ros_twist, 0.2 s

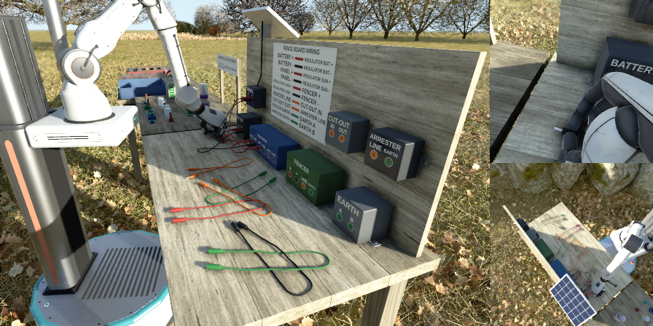R 497 366 0, -7 41 -91, 99 15 -1, 0, tips 25 52 154, 27 78 156, 9 62 93, -14 58 83, -30 59 75. Base. Camera 548 -1085 495, 7 91 -42, 100 -7 0

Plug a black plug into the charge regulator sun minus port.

twist: {linear: {x: -0.014, y: -0.008, z: 0.069}, angular: {x: -0.01, y: -0.03, z: -0.45}}
gripper: {position: 0.000}
thumb: {thumb_x: -0.005, thumb_y: -0.021, thumb_z: 0.016}
index: {index_x: -0.006, index_y: 0.017, index_z: 0.015}
middle: {middle_x: 0.000, middle_y: 0.004, middle_z: -0.014}
ring: {ring_x: 0.000, ring_y: 0.001, ring_z: -0.005}
little: {little_x: -0.002, little_y: 0.005, little_z: -0.013}
cmd_vel: {linear: {x: 0.000, y: 0.000}, angular: {z: 0.00}}
